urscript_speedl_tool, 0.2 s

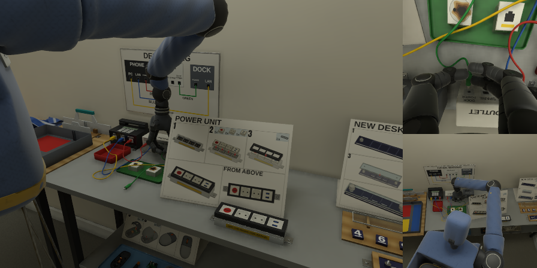R -170 551 1126, -3 100 -6, -91 0 42, 0, tips 0 -14 158, 15 5 160, -15 12 160. Base. Camera 593, 0 38 92, 100 0 0

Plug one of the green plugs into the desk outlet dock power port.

speedl(in_tool([-0.024, 0.014, -0.001, 0.01, 0.10, -0.02]), a=5)
rq_move(255)
set_thumb([0.000, 0.005, -0.005])
set_index([0.000, -0.003, -0.005])
set_middle([0.000, 0.000, 0.000])
set_base([0.000, 0.000, 0.00])
